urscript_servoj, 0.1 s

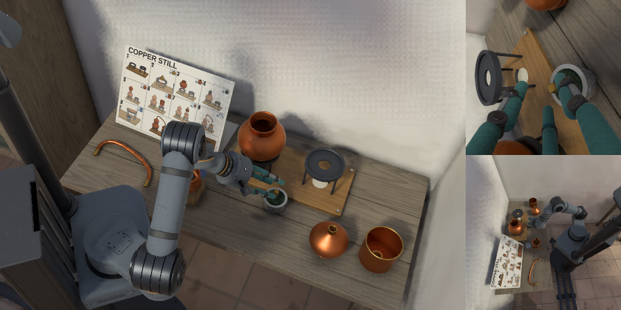R joints 53 -114 50 109 -104 52 -11, 549 149 840, 73 -13 -67, -48 -79 -39, 44. Torso joints 708. Base. Camera 171 -600 2121, 18 57 -80, 95 -30 1
servoj([0.9331, -1.9835, 0.8765, 1.8995, -1.8090, 0.9012, -0.1941])
rq_move(166)
set_torso([0.708])
set_base([0.000, 0.000, 0.0000])

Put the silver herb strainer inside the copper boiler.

servoj([0.9301, -1.9815, 0.8770, 1.8975, -1.8065, 0.9036, -0.1949])
